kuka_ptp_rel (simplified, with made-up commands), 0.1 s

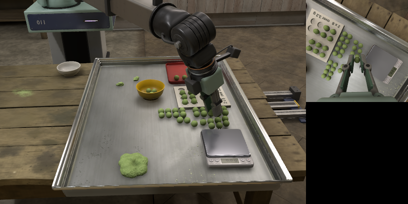R joints -32 89 197 197 21 -88 -89, 736 517 70, -18 31 -93, 86 51 0, 17. Torso joints 253. Camera 1375 341 494, -85 3 -53, 4 100 -2

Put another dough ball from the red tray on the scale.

PTP_REL {A1 0.38, A2 -0.25, A3 7.1, A4 7.0, A5 0.13, A6 0.18, A7 0.65}
GRIP(15.3)
